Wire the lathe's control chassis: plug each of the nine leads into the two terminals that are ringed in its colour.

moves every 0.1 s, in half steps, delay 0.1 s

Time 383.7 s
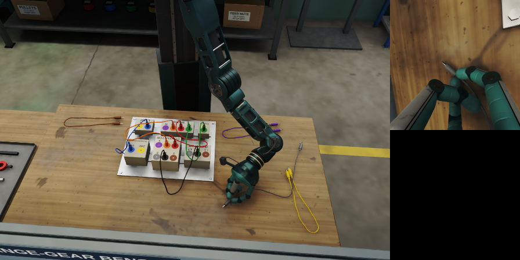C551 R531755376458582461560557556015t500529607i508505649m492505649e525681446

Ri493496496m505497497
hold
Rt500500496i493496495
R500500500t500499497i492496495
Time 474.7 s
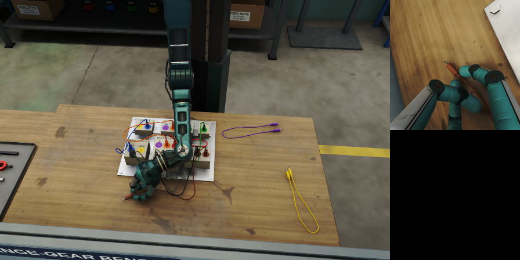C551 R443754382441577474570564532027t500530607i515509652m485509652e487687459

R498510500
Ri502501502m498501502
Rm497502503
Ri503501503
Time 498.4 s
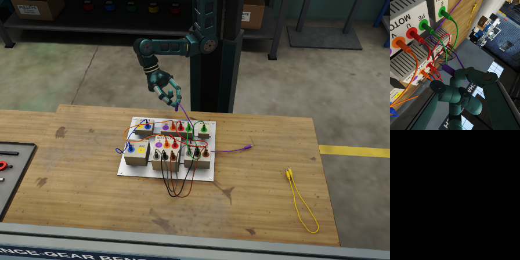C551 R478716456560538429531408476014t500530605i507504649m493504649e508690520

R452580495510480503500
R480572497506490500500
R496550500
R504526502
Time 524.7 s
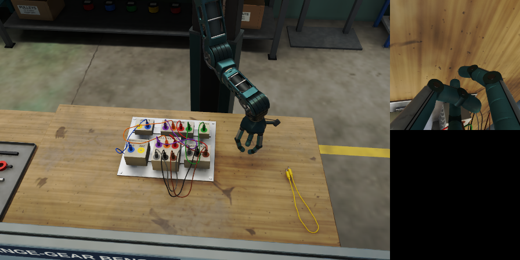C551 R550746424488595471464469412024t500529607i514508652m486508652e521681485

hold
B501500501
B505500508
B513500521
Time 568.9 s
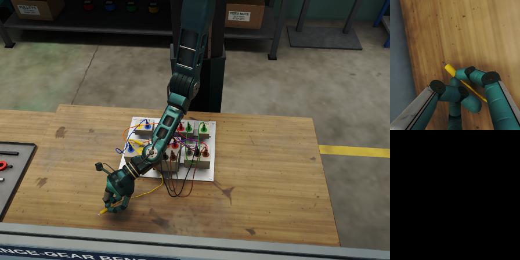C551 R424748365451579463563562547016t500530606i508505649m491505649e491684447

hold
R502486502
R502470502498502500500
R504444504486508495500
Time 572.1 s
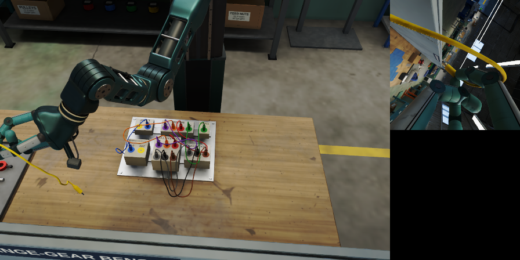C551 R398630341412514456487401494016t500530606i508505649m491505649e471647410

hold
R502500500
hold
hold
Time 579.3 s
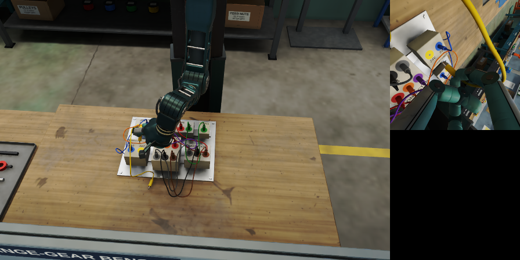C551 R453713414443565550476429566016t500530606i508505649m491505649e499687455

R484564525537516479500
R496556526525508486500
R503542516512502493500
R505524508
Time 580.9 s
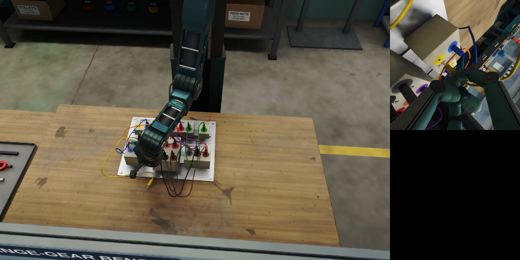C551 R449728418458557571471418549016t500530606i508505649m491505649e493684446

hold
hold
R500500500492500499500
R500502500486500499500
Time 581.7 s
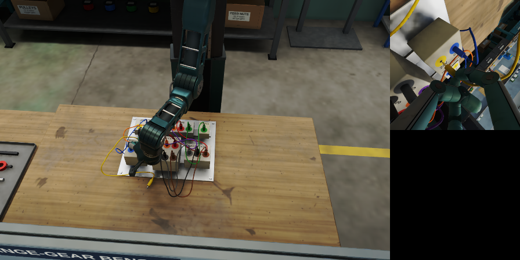C551 R449729418459562567472421555016t500529607i508505649m491505649e494685449

R500510498
R500508500
R500506500
hold
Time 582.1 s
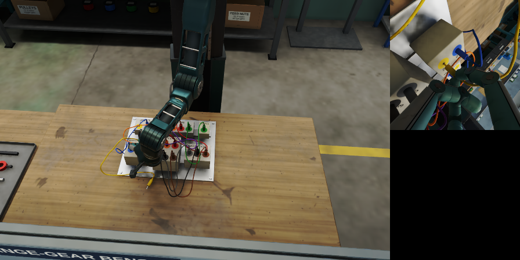C551 R449731418459561567472421554016t500530606i508505649m491505649e494685449

hold
hold
hold
hold
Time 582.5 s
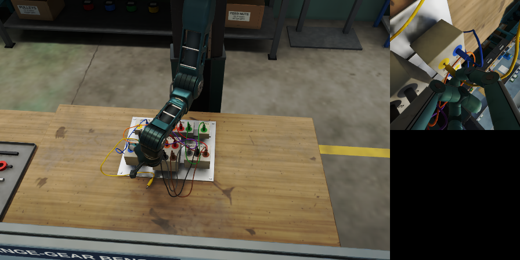C551 R449731418459561567472421554016t500529607i508505649m491505649e494685449

hold
R500510502
R500516502
R498520502
R498522502
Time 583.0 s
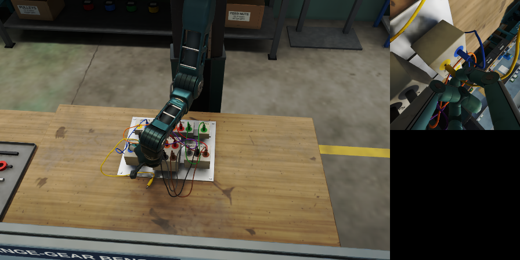C551 R449732418459561567472421554016t500530606i509505649m491505649e494685449

R500520502
hold
R500512500
hold
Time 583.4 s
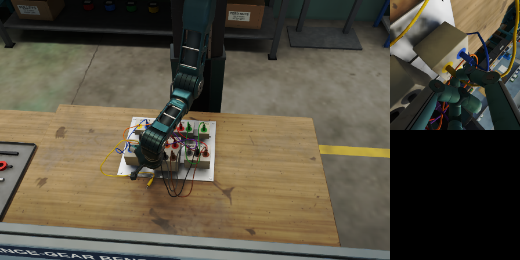C551 R449734418459561568472421554017t500529607i509505649m491505649e494685449

Rt500500498
hold
hold
hold
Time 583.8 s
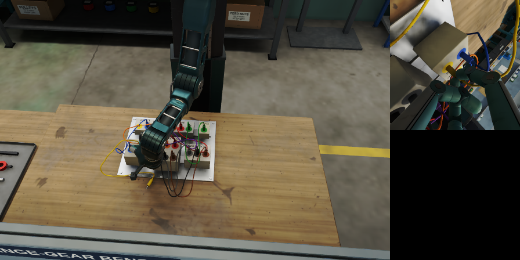C551 R449734418459561568472421554017t500529605i509505649m491505649e494685449

R500502502
R500496502
R500496502
Rt500500502
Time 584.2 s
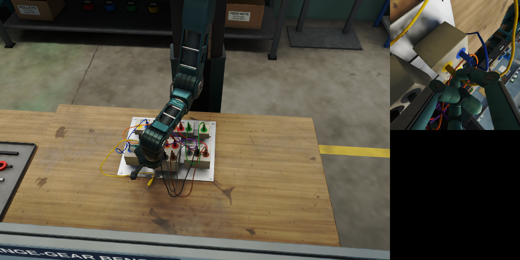C551 R449734418459561567471421554016t500529605i509505649m491505649e494685449

R500498502
hold
Rt500500498i508504499m492504499
Ri509505499m491505499
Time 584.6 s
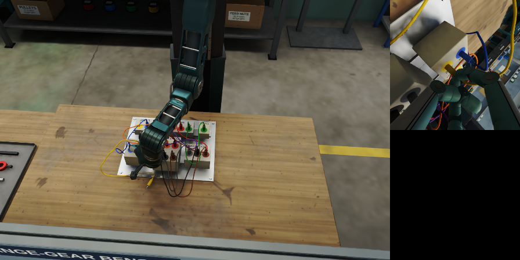C551 R449733418459561567471421554016t500529606i509505649m492505649e494685449

Ri509505499m491505499
Ri505503502m495503502
Rt500500501i500500504m500500504
Ri496498503m504498503
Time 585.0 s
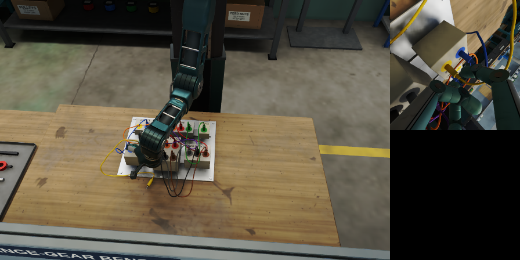C551 R449733418459561567471421554030t500529604i518510649m482510649e494685449

Rt500500502i496498502m504498502
Rm502499501
Ri499499501
hold
Rm501500501
hold
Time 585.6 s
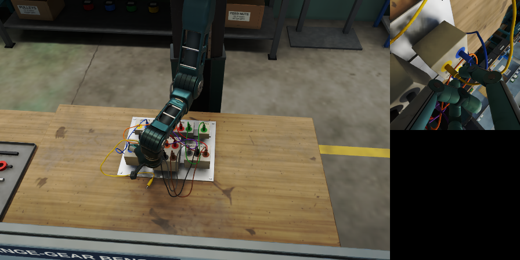C551 R449733418459561567471421554025t500530606i514508652m486508652e494685449

hold
R505488490
R512472477
R519448461496500500500
R521430452490504503500
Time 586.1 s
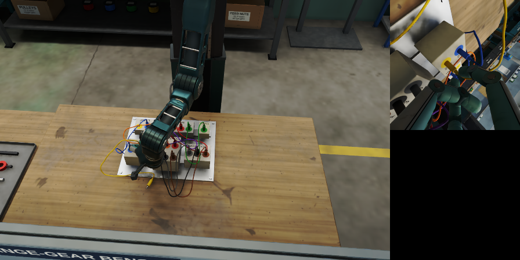C551 R451729415459562567471421555024t500529607i514508652m486508653e494684447

R511422451470516504500
R499424456452530505500
R502438466448542500500
R510458471449548493500
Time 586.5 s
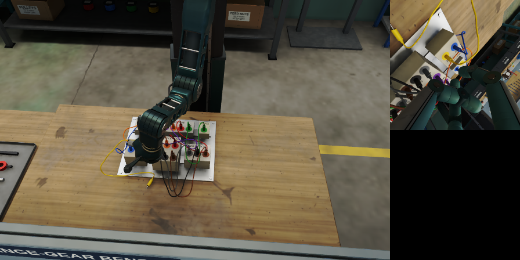C551 R453714404466576555483437576024t500530606i514508652m486508653e493683443

R510490467449548491500
R506520464447546492500
R504544472447544490500
R503558482447544488500
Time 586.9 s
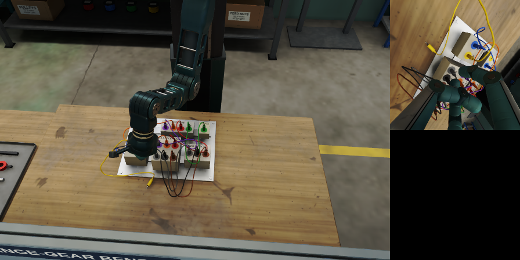C551 R456714397487594531509471595024t500530606i514508652m486508653e491684447

R501576492453540489500
R500590496461532491500
R500602500476518494500
R500602500
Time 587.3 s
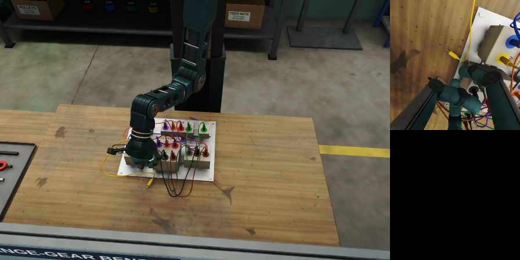C551 R456731394500600502534498594024t500529607i514508652m486508653e496688462

R500582500
R500554500
R500526500
R500508502
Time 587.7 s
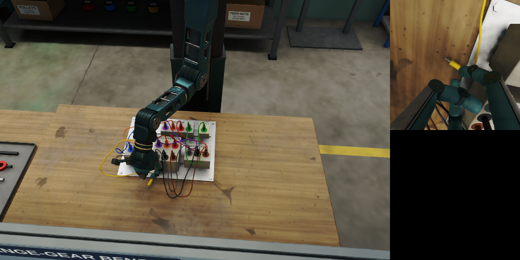C551 R456746394501600500534500594024t500530606i514508652m486508653e498689465

hold
hold
R500514498500502502500
R500526496500504502500
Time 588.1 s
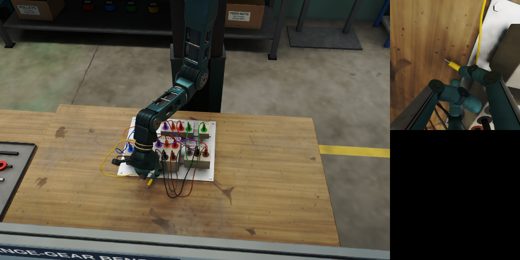C551 R456746394500600500534500594024t500529607i514508652m486508653e499689466

R500532496500504500500
R500530496500504500500
R500526496
R500520496
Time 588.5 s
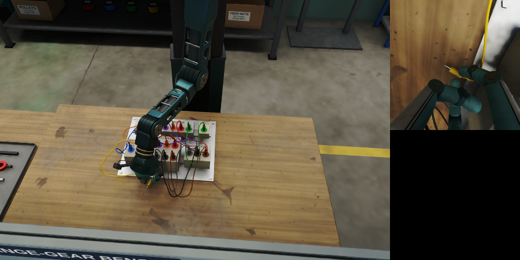C551 R456753393500600500537500593024t500530606i514508652m486508653e498689465

R498514496
R500508498
R500504500
hold
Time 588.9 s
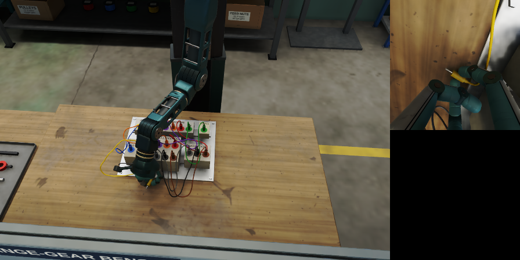C551 R456755392500600500537500593024t500530606i514508652m486508653e498689464

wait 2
Rm499501500
Ri482490489m499500500
Rm510494497
Ri482490488m518489489
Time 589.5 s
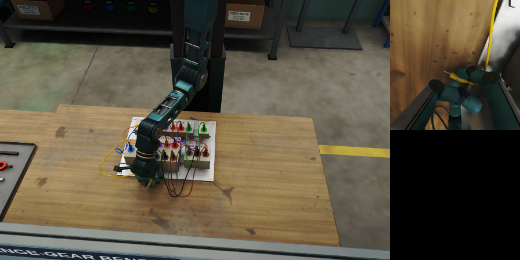C551 R456755392500600500537500593020t500529607i508505649m486508652e498689464

Ri483490487
hold
hold
Rt500500499
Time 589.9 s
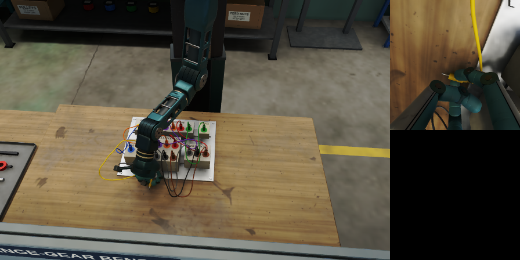C551 R456755392500600500537500593019t500529607i507504648m486508653e498689464

Rt500500498
hold
hold
hold
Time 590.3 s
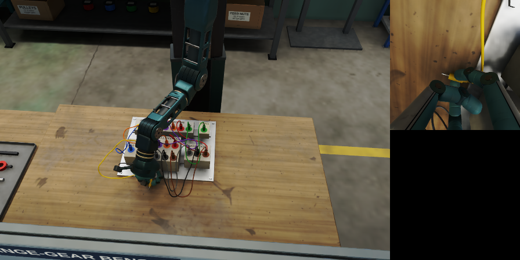C551 R456755392500600500537500593019t500530605i507504648m486508653e498689464

hold
hold
hold
R500490500
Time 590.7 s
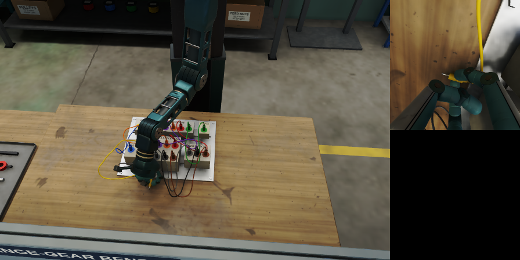C551 R456755392500600500537500593019t500530604i507504648m486508653e498689464

R500478500
R500468500
R500466500
R500478500
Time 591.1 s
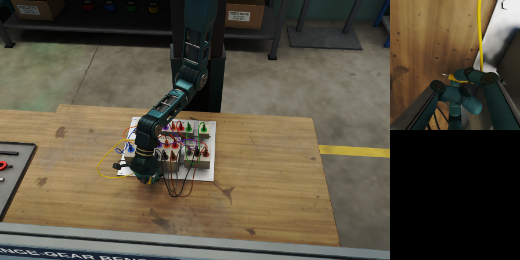C551 R456750393500600500537500593019t500529605i507504648m486508653e498689465

R500490500
hold
hold
hold
hold
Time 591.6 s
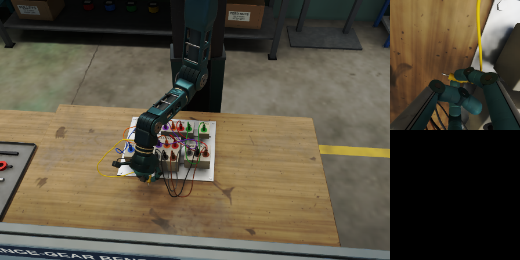C551 R456748393500600500537500593019t500530604i507504648m486508653e498689465

hold
R491500491
R483500481500496500500
R468498466502488500500
R457500455502480500500
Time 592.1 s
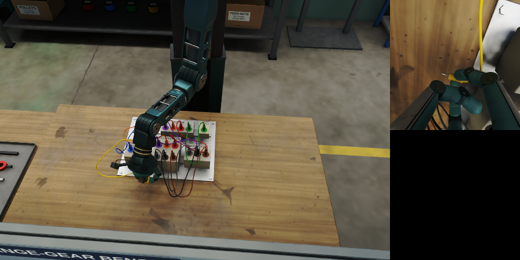C551 R455748391500600500536500593019t500529605i507504648m486508653e497688463

R450504447500476500500
R450510445500474498500
R452516449498478500500
R459522457498482500500
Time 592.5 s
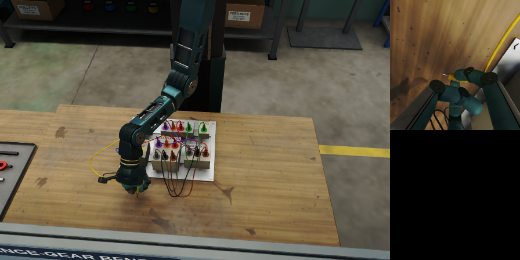C551 R445749380500600501521499598019t500530604i507504648m486508653e487684450

R476526476498490500500
R489524489
R500516500
hold
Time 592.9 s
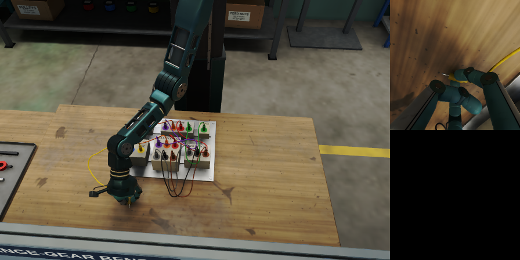C551 R439754374500600500512500599019t500529605i507504648m486508653e480679442

hold
hold
hold
hold
hold
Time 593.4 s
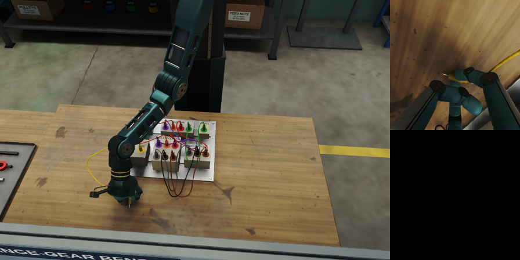C551 R439755374500600500512500599019t500530604i507504648m486508653e480679442

R500500500
hold
Rt500500502i494497496m507496496
Ri509505499m497502499
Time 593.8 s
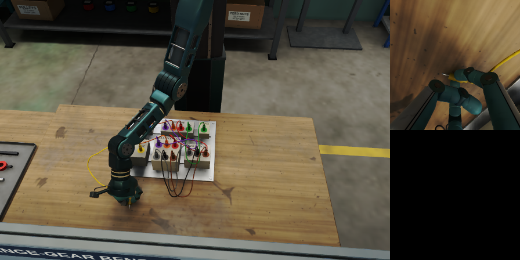C551 R439755374500600500512500599019t500529605i507504648m486508653e480679442

Rt500500499m497502499
Ri509505499m497502499
Ri508505502m499501500
Ri503502504m501499501
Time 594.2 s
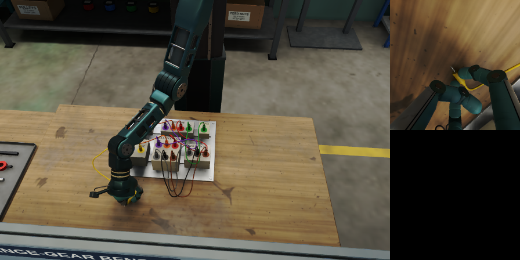C551 R439755374500600500513500599027t500529605i514508647m483510652e480679442

Rt500500501i499499504
Rt500500502
hold
hold
